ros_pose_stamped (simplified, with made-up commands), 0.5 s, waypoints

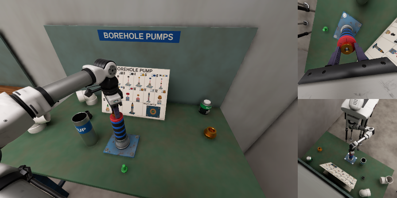R 650 206 267, 1 1 -100, 79 61 1, 43. Base. Head 5 36. Camera 257 7 647, 81 7 -59, 9 -100 0
pose: {position: {x: 0.6501, y: 0.2056, z: 0.2674}, orientation: {x: 0.441, y: 0.897, z: 0.005, w: 0.001}}
gripper: {position: 0.0430}
base: {forward: 0.0000, left: 0.0000, turn_left: 0.000}
head: {pan: 0.088, tilt: 0.630}

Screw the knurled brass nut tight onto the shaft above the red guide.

pose: {position: {x: 0.6502, y: 0.2058, z: 0.2674}, orientation: {x: 0.437, y: 0.900, z: 0.006, w: 0.001}}
gripper: {position: 0.0230}
base: {forward: 0.0000, left: 0.0001, turn_left: 0.000}
